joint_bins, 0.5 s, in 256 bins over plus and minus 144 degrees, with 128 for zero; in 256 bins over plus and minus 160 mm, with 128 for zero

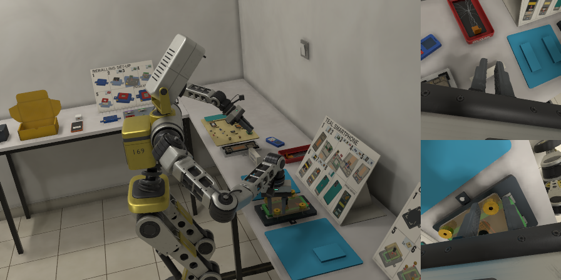R joints 49 51 -54 105 -113 98 148, 425 -252 833, 0 0 -100, -98 22 0, 38. L joints 17 91 -26 132 -111 39 22, 425 277 948, 63 -33 -70, -47 -88 0, 14. Torso joints 379. Base. Camera 120 -1704 1835, 5 91 -42, 99 -10 -10

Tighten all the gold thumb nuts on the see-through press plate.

134 128 125 127 132 129 85 88 128 128 128 128 128 128 128 33 128 128 128 128
